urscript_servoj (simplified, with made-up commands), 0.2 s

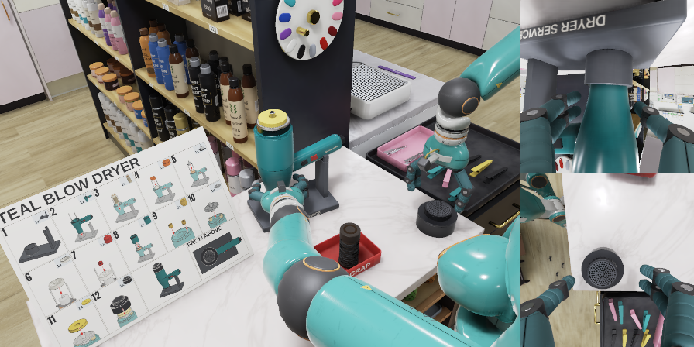R joints 67 117 -86 142 -97 56 -114, 232 -401 90, 2 0 -100, 92 -40 2, 91, tips 0 -55 145, 12 53 146, -12 54 147. L joints 91 -3 -103 43 -40 -10 52, 571 -312 85, 50 -80 -34, 85 53 1, 74, tips 0 46 145, 12 -45 147, -12 -45 147. Torso joints 477. Base. Camera 197 410 735, 40 -69 -60, -89 -45 -8
right: servoj([1.1676, 2.0450, -1.5047, 2.4714, -1.6920, 0.9745, -1.9901])
right: rq_move(71)
right: set_thumb([0.000, -0.055, 0.145])
right: set_index([0.012, 0.053, 0.146])
right: set_middle([-0.012, 0.054, 0.147])
left: servoj([1.5956, -0.0601, -1.7963, 0.7566, -0.6946, -0.1762, 0.9054])
left: rq_move(105)
left: set_thumb([0.000, 0.046, 0.145])
left: set_index([0.012, -0.045, 0.147])
left: set_middle([-0.012, -0.045, 0.147])
set_torso([0.477])
set_base([0.000, 0.000, 0.0000])

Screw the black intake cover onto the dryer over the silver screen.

right: servoj([1.2403, 2.0627, -1.6310, 2.4873, -1.7487, 0.9473, -1.9944])
right: rq_move(72)
right: set_index([0.012, 0.054, 0.146])
right: set_middle([-0.012, 0.053, 0.146])
left: servoj([1.6098, -0.0555, -1.8096, 0.7686, -0.6757, -0.1857, 0.9038])
left: rq_move(104)
left: set_thumb([0.000, 0.047, 0.145])
set_torso([0.476])
